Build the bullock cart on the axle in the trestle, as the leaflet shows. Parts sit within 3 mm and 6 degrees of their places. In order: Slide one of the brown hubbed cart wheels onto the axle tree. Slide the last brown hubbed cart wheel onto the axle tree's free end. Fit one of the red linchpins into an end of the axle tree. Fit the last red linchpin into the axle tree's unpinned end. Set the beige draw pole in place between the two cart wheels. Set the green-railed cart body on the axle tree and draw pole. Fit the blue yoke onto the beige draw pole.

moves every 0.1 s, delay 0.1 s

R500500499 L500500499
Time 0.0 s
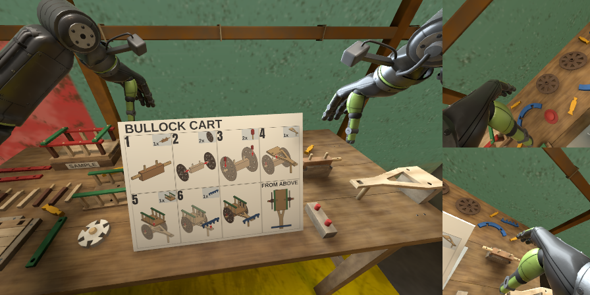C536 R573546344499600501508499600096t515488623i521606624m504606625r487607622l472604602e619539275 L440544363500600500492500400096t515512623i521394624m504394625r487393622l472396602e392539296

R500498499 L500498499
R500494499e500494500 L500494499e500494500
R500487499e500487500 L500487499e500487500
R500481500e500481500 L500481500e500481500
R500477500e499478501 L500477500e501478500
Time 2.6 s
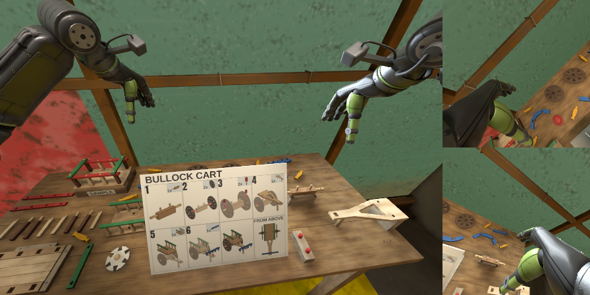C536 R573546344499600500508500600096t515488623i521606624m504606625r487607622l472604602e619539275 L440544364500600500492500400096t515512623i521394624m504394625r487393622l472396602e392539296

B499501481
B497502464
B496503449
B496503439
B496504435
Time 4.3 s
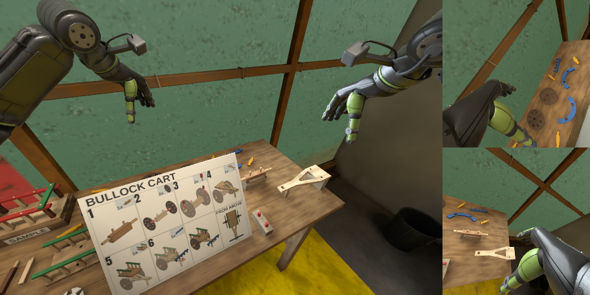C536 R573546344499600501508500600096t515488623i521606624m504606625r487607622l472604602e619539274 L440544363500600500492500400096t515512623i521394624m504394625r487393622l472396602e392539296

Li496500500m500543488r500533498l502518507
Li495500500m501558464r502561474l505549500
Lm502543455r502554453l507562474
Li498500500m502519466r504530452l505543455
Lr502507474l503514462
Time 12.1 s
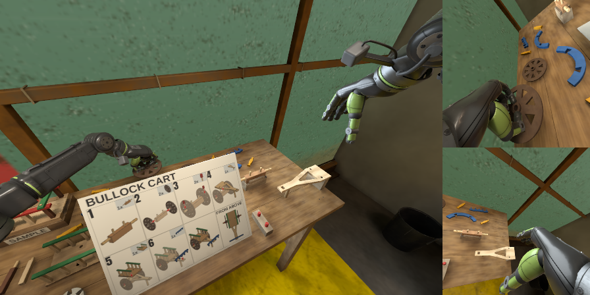C536 R573546344499600501508500600096t515488623i521606624m504606625r487607622l472604602e619539274 L417614381494599511435504424009t517471607i518437608m506456563r490458556l478458550e384570287

L499455499
L500463499
L500475499
L499487500
L499496500
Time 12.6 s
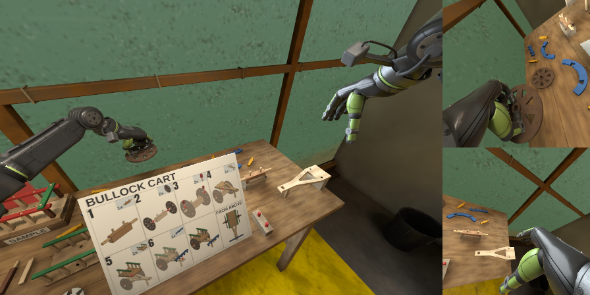C536 R573546344499600501508500600096t515488623i521606624m504606625r487607622l472604602e619539274 L417595381494599511435504424009t517471607i518437608m506456563r490458556l478458550e383562288

L500500499
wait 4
L499501499
hold
hold
hold
B500499502
B500495508
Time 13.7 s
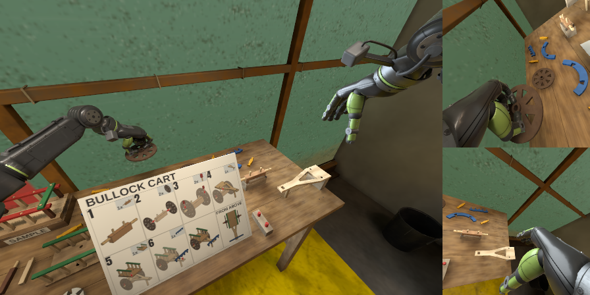C536 R573546344499600501508500600096t515488623i521606624m504606625r487607622l472604602e619539274 L417595381494599510435504424009t517471607i518437608m506456563r490458556l478458550e383562288

B500490518
B500485528
B501480536
L501500499 B501475544
B501471552
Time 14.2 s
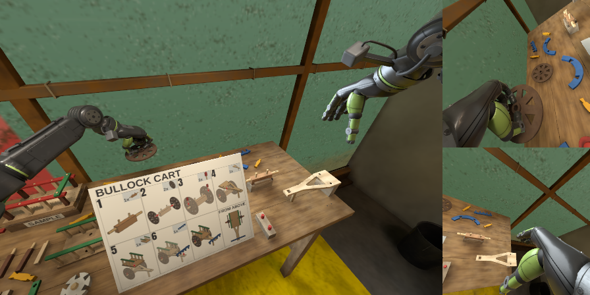C536 R573546344500600501508499600096t515488623i521606624m504606625r487607622l472604602e619539273 L417595381494599511435504424009t517471607i518437608m506456563r490458556l478458550e384562291

B502468559
B503465565
B503461571
B503458575
B503457577
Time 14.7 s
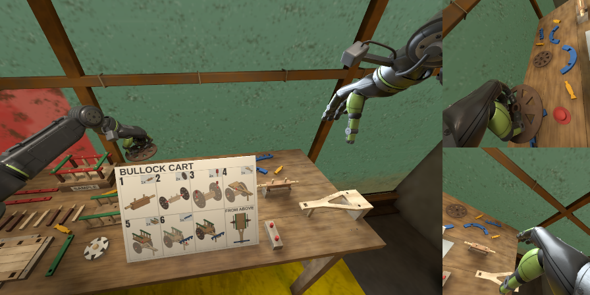C536 R573546344500600500508500600096t515488623i521606624m504606625r487607622l472604602e618539271 L417595381494599510435504424009t517471607i518437608m506456563r490458556l478458550e384562292

B503456579
B503456581
L500500499 B503456581
B503456580
B503457577
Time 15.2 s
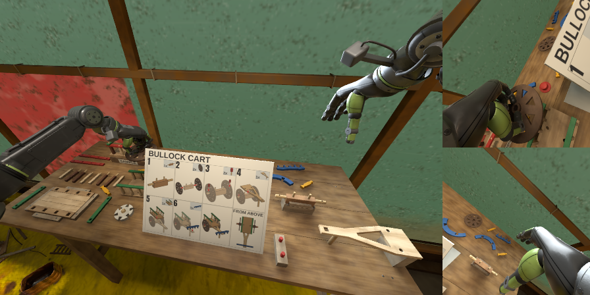C536 R573546344499600500508500600096t515488623i521606624m504606625r487607622l472604602e618539271 L417595381494599511435504424009t517471607i518437608m506456563r490458556l478458550e383562293

L501500499500500501500 B503460574
B503462569
B502465564
B502468558
B501472550
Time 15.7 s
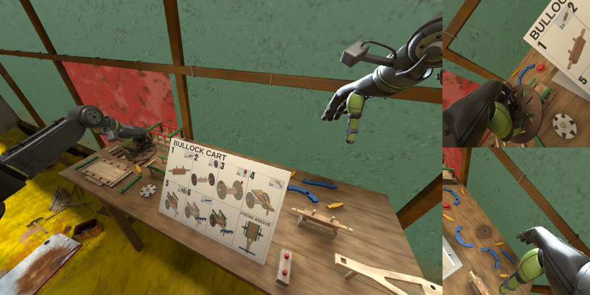C536 R573546344499600500508500600096t515488623i521606624m504606625r487607622l472604602e618539272 L417595381493599510435504424009t517471607i518437608m506456563r490458556l478458550e383562291

B501476543
B501481534
B501486525
B500492516
hold
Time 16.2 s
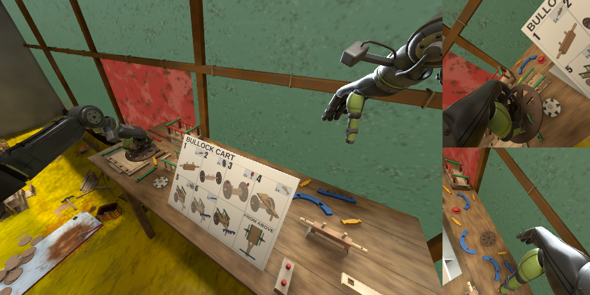C536 R573546344499600500508500600096t515488623i521606624m504606625r487607622l472604602e618539274 L417595381493599510435504424009t517471607i518437608m506456563r490458556l478458550e383562289

hold
hold
hold
hold
hold
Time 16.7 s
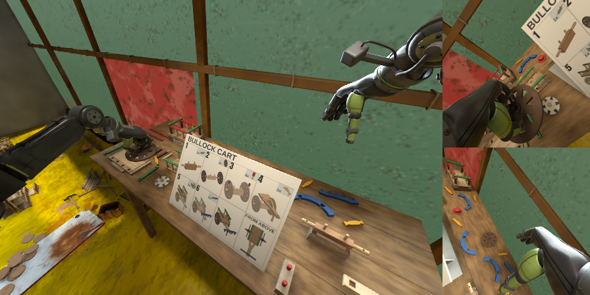C536 R573546344499600501508500600096t515488623i521606624m504606625r487607622l472604602e619539274 L417595381493599510435504424009t517471607i518437608m506456563r490458556l478458550e384562289

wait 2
Ri499500500m500495500r500499500
Ri497500500m500471496r500482501l500495503
Ri495500500m501447477r501452490l503467506
Ri495500500m502448460r502438461l507440489
Rm502469456r502457449l507443460
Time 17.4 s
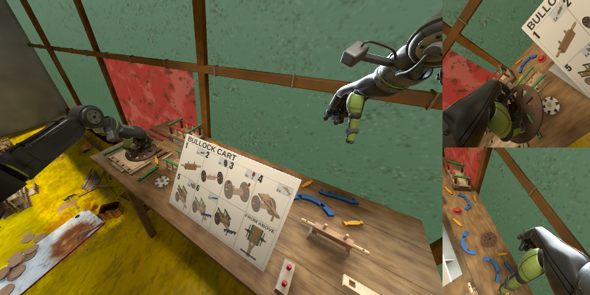C536 R573546344499600501508500600081t515488623i517605624m505563612r488570618l474582609e619539274 L417595381493599510435504424009t517471607i518437608m506456563r490458556l478458550e384562289

Rm501489472r501483462l502471455
Rr501498481l500496471
Rm500500496l500501489
Rr500500495l501500496
Rr500500498
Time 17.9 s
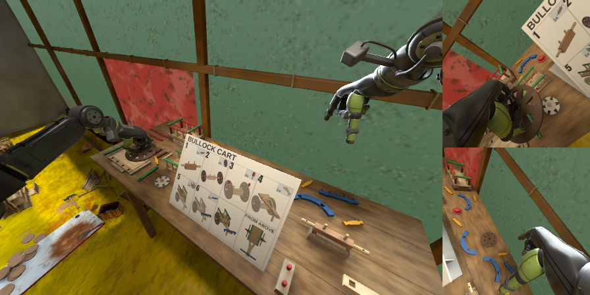C536 R573546344499600501508500600072t515488623i515605624m506544575r490540568l478539561e619539274 L417595381493599510435504424009t517471607i518437608m506456563r490458556l478458550e384562289

hold
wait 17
L504496490499498499500
L507493479499495499500
L511492468498493498500
L514493461497491497500
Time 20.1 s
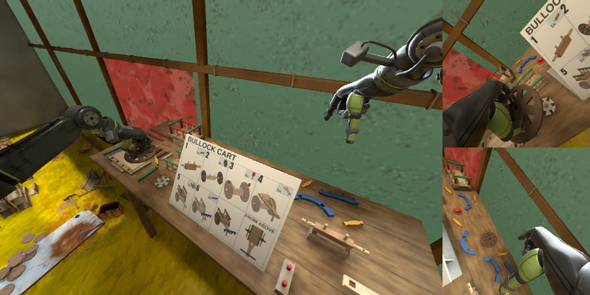C536 R573546344499600500508500600072t515488623i515605624m506544574r490540566l479539560e619539274 L419593375494599509439503421009t517471607i518437608m506456563r490458556l478458550e381561286

L515494458497491497500
L515494457497491497500
L515494457497491497500
L515494460497491497500
L512495467497493498500
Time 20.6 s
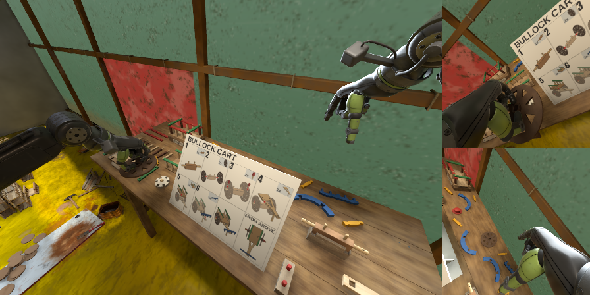C536 R573546344499600500508500600072t515488623i515605624m506544574r490540566l479539560e619539275 L428590353499600503453502412009t517471607i518437608m506456563r490458556l478458550e373559272

L509496477498496499500
L505498488
hold
L500500499499500500500
hold
